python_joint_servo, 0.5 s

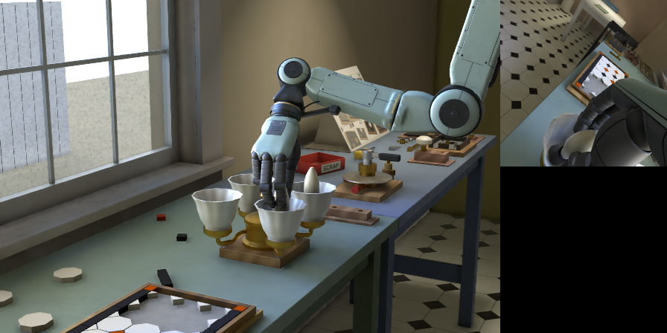R joints 27 8 97 37 -100 -79, 509 -83 956, -1 0 -100, 50 86 -1, 24, tips 19 35 148, 31 78 150, 8 78 150, -13 48 74. Torso joints 819. Base. Camera 712 1388 1377, -9 -97 -23, -100 10 0
arm.servo_j([0.475, 0.138, 1.691, 0.651, -1.750, -1.371])
arm.gripper.move(0.024)
arm.move_thumb(0.019, 0.035, 0.148)
arm.move_index(0.031, 0.078, 0.150)
arm.move_middle(0.008, 0.078, 0.150)
arm.move_ring(-0.013, 0.048, 0.074)
torso.move(0.819)
base.move(0.000, 0.000, 0.000)

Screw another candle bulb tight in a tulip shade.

arm.servo_j([0.393, -0.084, 1.944, 0.376, -1.341, -0.629])
arm.gripper.move(0.009)
arm.move_thumb(0.022, 0.058, 0.140)
arm.move_index(0.029, 0.067, 0.146)
arm.move_middle(0.007, 0.065, 0.145)
arm.move_ring(-0.013, 0.050, 0.069)
